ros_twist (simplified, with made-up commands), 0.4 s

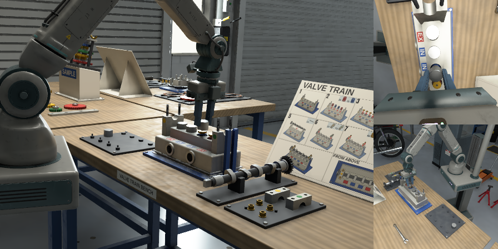R 564 130 964, -3 7 -100, 94 33 -1, 32. Base. Camera 50 -1123 1244, 34 92 -21, 94 -34 4

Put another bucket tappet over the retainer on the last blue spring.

twist: {linear: {x: 0.000, y: 0.000, z: -0.021}, angular: {x: 0.00, y: 0.00, z: 0.00}}
gripper: {position: 0.000}
cmd_vel: {linear: {x: 0.000, y: 0.000}, angular: {z: 0.000}}
